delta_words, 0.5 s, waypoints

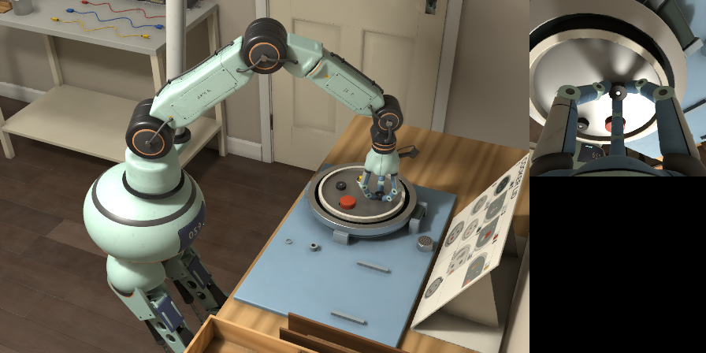R 269 1126 1421, 0 100 0, -24 0 -97, 20, tips 0 -18 145, 16 10 145, -15 8 145. Base. Camera 2045, -2 60 80, 100 3 0

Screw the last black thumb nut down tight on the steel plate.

R right 1 up 1 cw 26 close 15t500517491i479487486m524491486
